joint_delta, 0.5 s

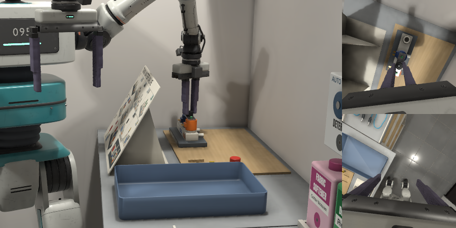R joints 116 6 -91 76 115 -97 72, 440 24 332, 0 0 -100, 0 -100 0, 128. L joints 146 40 89 114 57 43 -133, 24 608 122, -1 0 -100, -10 99 0, 24. Torso joints 384. Base. Camera 1617 -382 566, -84 48 -24, 49 87 2

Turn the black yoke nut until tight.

L521501497498481489431477 B500500500
